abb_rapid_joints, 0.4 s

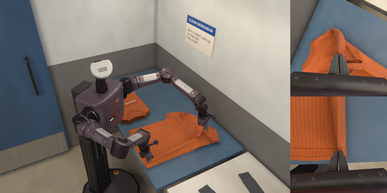R joints 91 12 -119 109 -52 -15 123, 367 32 855, 11 18 -98, 86 -52 0, 3. L joints 103 46 -125 66 -61 4 -76, 629 436 953, 23 19 -96, -12 -97 -22, 2. Torso joints 771. Base. Camera 942 -976 2237, -41 70 -58, 87 50 -1
T_ROB_R: MoveAbsJ [91.1,12.2,-118.8,108.6,-52.2,-14.7,123.3], vmax, fine, tool0;
T_ROB_R: g_MoveTo 2.8;
T_ROB_L: MoveAbsJ [103.5,45.6,-125.2,66.2,-61.4,3.6,-75.8], vmax, fine, tool0;
T_ROB_L: g_MoveTo 2.0;
Set_torso [770.5];
Set_base [0.0,0.0,0.0];

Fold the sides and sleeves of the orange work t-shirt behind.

T_ROB_R: MoveAbsJ [90.1,10.6,-118.5,109.1,-52.8,-16.7,125.6], vmax, fine, tool0;
T_ROB_R: g_MoveTo 5.6;
T_ROB_L: MoveAbsJ [103.8,52.4,-125.3,70.1,-62.1,4.3,-76.6], vmax, fine, tool0;
T_ROB_L: g_MoveTo 0.0;
